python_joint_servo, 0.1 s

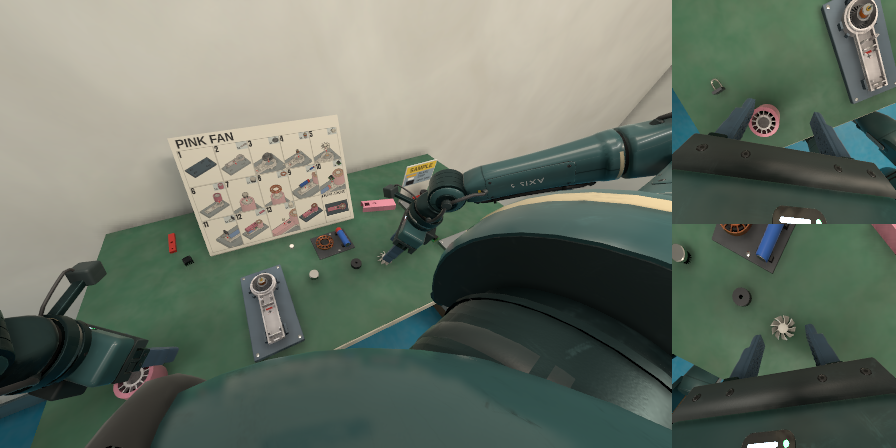R joints 26 105 -57 132 -104 41 7, 312 -374 52, 28 15 -95, 49 -87 1, 58. L joints 69 52 -76 134 -114 84 33, 367 131 109, 26 -18 -95, -73 -68 -7, 78. Torso joints 391. Base. Camera 96 -47 501, 58 -41 -71, -58 -82 0
right.servo_j([0.461, 1.828, -0.998, 2.302, -1.810, 0.710, 0.127])
right.gripper.move(0.058)
left.servo_j([1.200, 0.901, -1.331, 2.346, -1.998, 1.462, 0.569])
left.gripper.move(0.078)
torso.move(0.391)
base.move(0.000, 0.000, 0.000)

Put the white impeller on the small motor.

right.servo_j([0.461, 1.828, -0.997, 2.302, -1.811, 0.711, 0.128])
left.servo_j([1.171, 1.117, -1.275, 2.397, -1.881, 1.352, 0.386])
